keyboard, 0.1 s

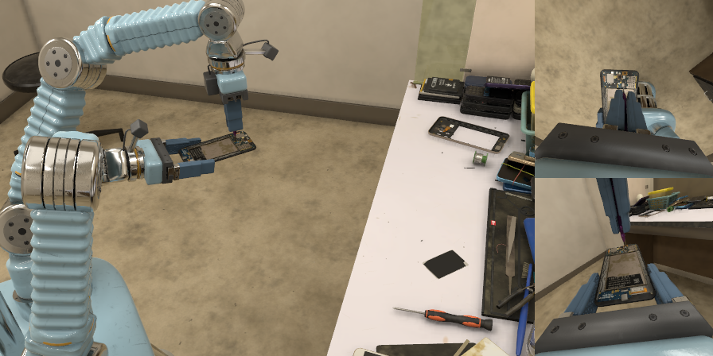R -177 678 944, 89 21 40, 40 0 -91, 75. L -105 618 967, 0 100 0, 26 0 -96, 7. Camera 695, -4 62 78, 100 6 0

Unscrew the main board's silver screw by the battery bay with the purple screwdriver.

R> x10 L> f1 x7
